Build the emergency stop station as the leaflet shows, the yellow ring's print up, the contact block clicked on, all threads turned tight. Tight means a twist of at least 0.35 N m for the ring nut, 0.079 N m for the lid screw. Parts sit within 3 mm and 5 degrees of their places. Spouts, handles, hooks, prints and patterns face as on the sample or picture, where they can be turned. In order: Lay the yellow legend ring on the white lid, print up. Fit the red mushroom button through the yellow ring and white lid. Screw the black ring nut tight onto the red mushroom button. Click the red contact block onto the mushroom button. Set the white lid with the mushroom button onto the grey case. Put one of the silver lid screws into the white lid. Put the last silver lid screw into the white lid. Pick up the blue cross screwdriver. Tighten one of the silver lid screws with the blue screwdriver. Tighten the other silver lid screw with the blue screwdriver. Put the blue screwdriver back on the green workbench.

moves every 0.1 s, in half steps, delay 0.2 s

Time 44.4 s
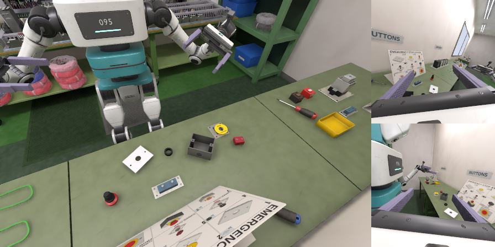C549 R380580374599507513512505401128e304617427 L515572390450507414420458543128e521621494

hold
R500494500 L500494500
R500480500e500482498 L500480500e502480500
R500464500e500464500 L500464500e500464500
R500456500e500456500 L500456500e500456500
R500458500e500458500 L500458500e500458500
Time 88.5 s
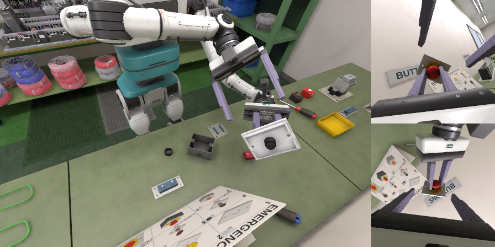C549 R542572327526541413576435492121e457531352 L553577310465466413407520530040e547610436

R439578510536504510462
R443576511536504508500
R443572511536504508500
R443570513536506508500
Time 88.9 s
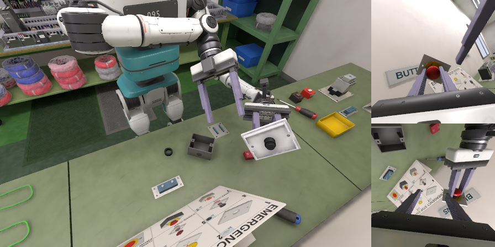C549 R528588330521564426580445475081e446537343 L553577309465466413407520530040e547610437

R446570515536506508500
R446572517536504508500
R444572517536506508500
R442574519536506508500
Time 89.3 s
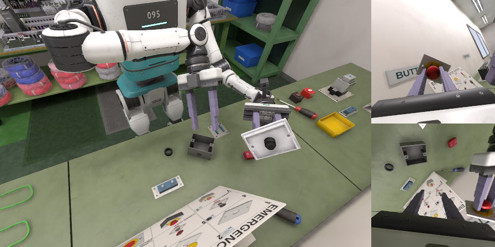C549 R516604333515582445581458459058e436544337 L553577309465466413407520530040e547610437

R441578522536506508500
R439580524536506508500
R441580524534506509500
R443580523530506507500
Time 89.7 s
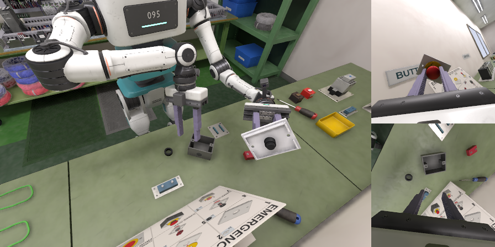C549 R503620337507595469581476447058e425554334 L553577309465466413407520530040e547610437

R449576522525506506500
R457568519521504505500
R466558514517502503500
R474548512512502502500
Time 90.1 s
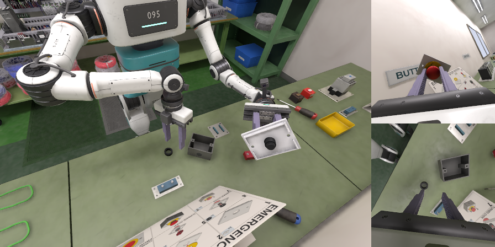C549 R491637342502599490580493440058e416563333 L553577309465466413407520530040e547610437

R483538509510502500500
R491528506506502501500
R496518503
R498508502
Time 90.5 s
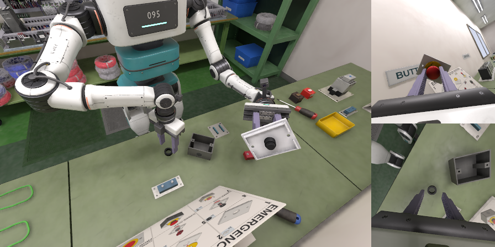C549 R486647345500600499579499438058e413568334 L553577309465466413407520530040e547610437

hold
R500500500502500500500
hold
hold
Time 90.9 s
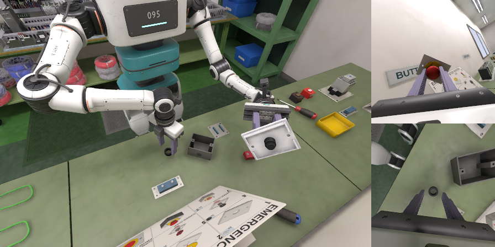C549 R486649345500600500579500438058e413568334 L553577309465466413407520530040e547610436

R500510500
R500522500
R500528500
R502526500
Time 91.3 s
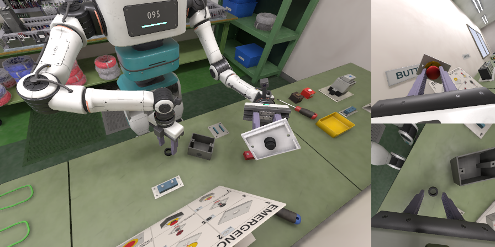C549 R486651345500600500579500438058e413569334 L553577309465466413407520530040e547610436

R500520500
R500514500
R500508500
hold
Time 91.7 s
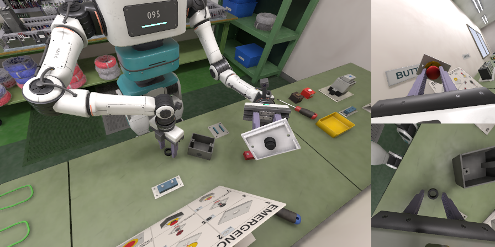C549 R486656345500600500579500438058e413571335 L553577309465466413407520530040e547610436

hold
R500500500500500500460
R500500500500500502460
R500500500500500502460
hold
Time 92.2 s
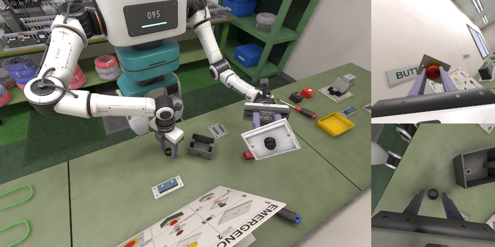C549 R486656345500600500579500438058e414572335 L553577309465466413407520530040e547610436

R500498500500500498460
R500500500500500498490
R500500500500500500490
R500500500500500500490
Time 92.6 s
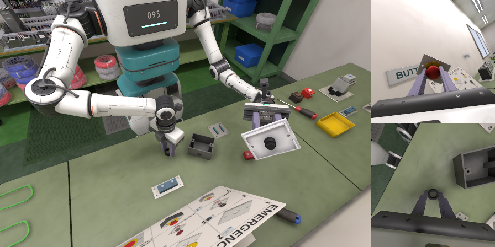C549 R486656345500600500579500438034e413572335 L553577309465466413407520530040e547610436

hold
hold
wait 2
R500486500
R500468500
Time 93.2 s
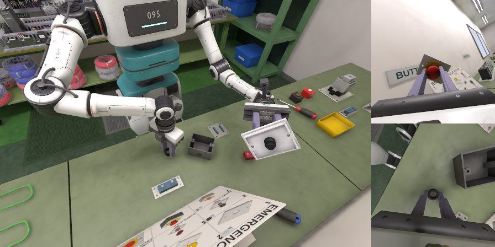C549 R486656345500600500579500438034e413572335 L553577309465466413407520530040e547610436

R500450502502498500500 L497498505
R501436504504494497500 L492498511500502502500
R503416506508488489500 L479496530501506504500
R504406512514482484500 L465494548501510506500
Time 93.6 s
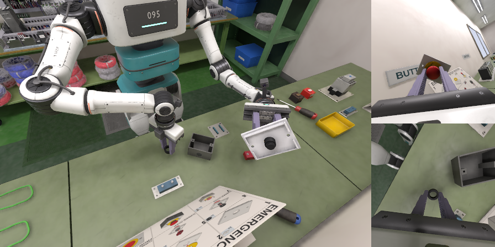C549 R486648345501600501580500439034e412567334 L552577310465466413407520530040e547611438

R505404515517478481500 L457492562503512508500
R505410517517476479500 L456492566502514510500
R505418517517476477500 L454494566502514510500
R505424517519476477500 L456494564502514512500
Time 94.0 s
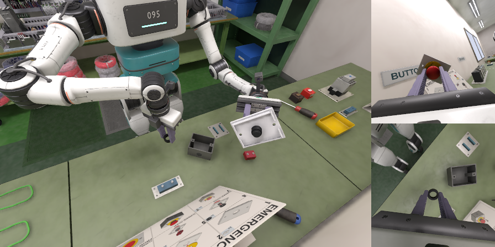C549 R487628348513598512587495451034e402561333 L545576321460466415408514537040e548616449

R507428517518476475500 L458494564502516514500
R507430519518476475500 L458496564502516514500
R505432519516476475500 L458496564502516514500
R505432519516478475500 L458496564502516514500
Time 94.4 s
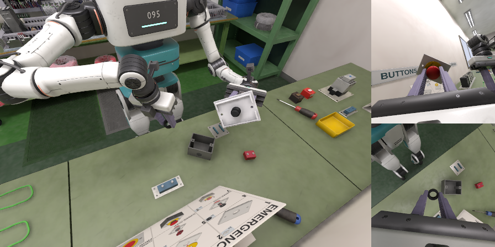C549 R488611351527592528593483466034e395559334 L535575335455464418412505547040e547619462

R506432521516480473500 L458496564503518516500
R506432521516480471500e481500505 L458498564503518518500
R508430523516480471500e484500503 L454498568503518518500e476512551
R508428525516482471500e490502502 L453500572503518518500
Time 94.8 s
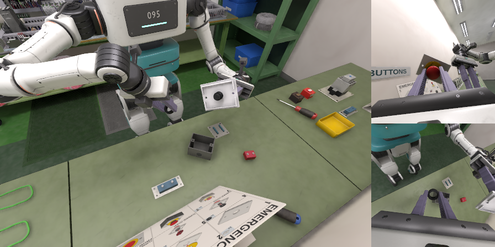C549 R490596356539581543592467479034e390559335 L526575349449461423418494557040e544621473

R509426529516484471500 L451500575503518518500
R511426531514486471500 L450500577503518520500
R513432532512488474500 L451500575501516518500
R514442534511492478500 L458502568501516516500
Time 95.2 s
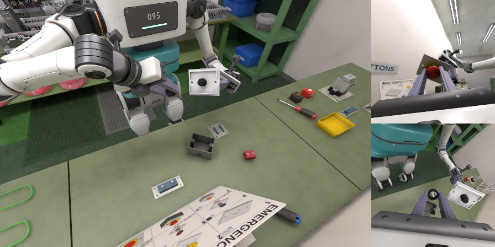C549 R491580362548566558585450486034e389560335 L516575365445456429428481567040e539624487

R518458534507496483500 L466502554500512514500
R520472533506498487500 L473502543500510510500
R519488527505498491500 L482500527499506506500
R515500520503498493500 L492500511501504504500
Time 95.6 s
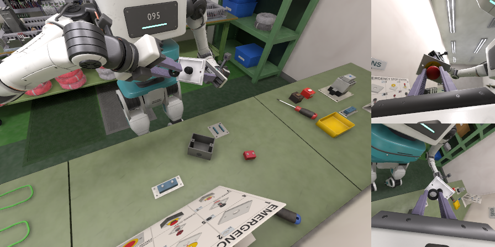C549 R495569369555554564577438487034e390562335 L507575379444450434438472573040e532623497

R510504511 L497500505
hold
hold
hold
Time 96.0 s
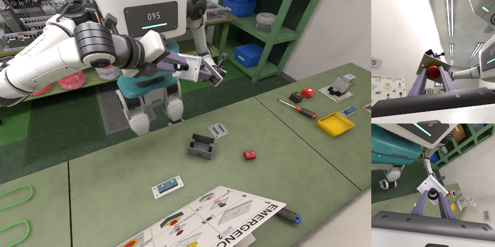C549 R498568372556551566575435486034e391563335 L506575382444449435441470575040e531623499

R503504504
R505508507
R508510509
R508508509
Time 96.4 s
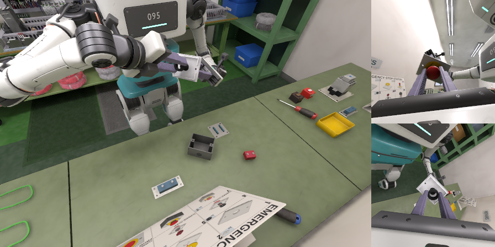C549 R498569373556551566575435486034e391563335 L506576382444449435440471575040e531623499

R508508511
R508508511
R508508509
R507506507
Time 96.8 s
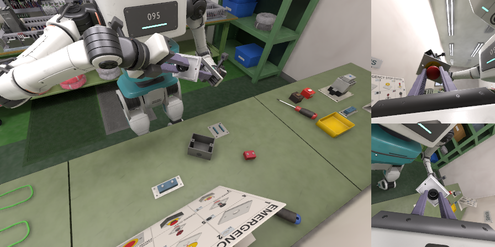C549 R500571375556551566575435486034e392564335 L506576382444449435440471575040e531623499

hold
hold
hold
R502502502
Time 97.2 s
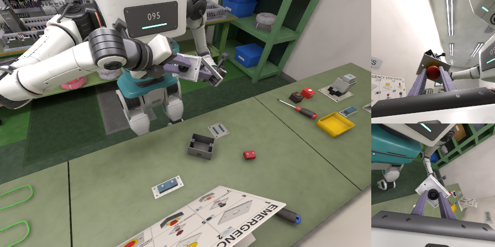C549 R501572376556551566575435486034e393565335 L506576382444449435440471575040e531623499

R505504503
R505504505
R505504505503504504500 L500500500498500500500
R503502504523522529500e494482499 L498498500491494493500
R500500500547542553500 L498498500485488484500
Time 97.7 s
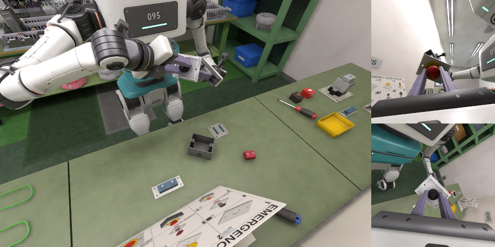C549 R502572377556551565575436485034e394565335 L506576382444449435440471575040e531623499

R500500500557552566500 L498498500482484479500
R502502500558554570500 L498500500480484479500
R502500500558554570500 L498498498480484479500
R502500500560554569500 L498498498482484479500
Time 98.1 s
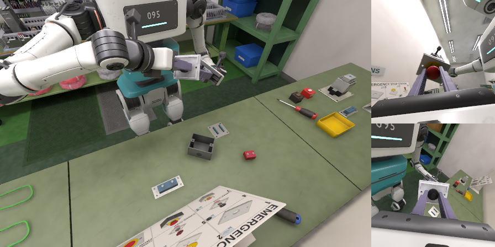C549 R502572377556551566580488441034e392559334 L506576382444449435430489570040e527624498

R500500502560554569500e490466500 L496498501482484479500
R502502502558554570500 L496500501482484479500
R502500502558554570500 L498498500481484481500
R502500500558554570500 L498498500482484479500
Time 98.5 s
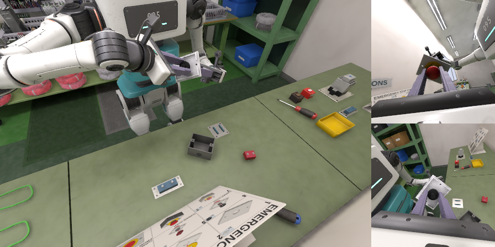C549 R502573377556550566540553425034e390553334 L506576382444449435421509561040e523626497

R502500500558554568500 L496498501482486479500
R500500500558554570500 L496498501482486479500
R502500500558554570500 L496498501480484479500
R502500500558554570500e496466503 L498500500480484479500
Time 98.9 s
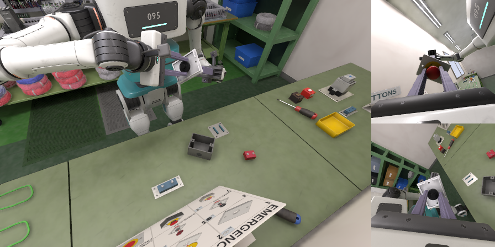C549 R502572378556550566476586455034e389547335 L506576382444449435417529548040e520626495

R502500500558554570500 L498500500482486479500
R502500500558554570500 L496498501482486479500
R502502500560552569500 L496500501482484479500
R502500500558552570500e503464506 L498498500482486479500
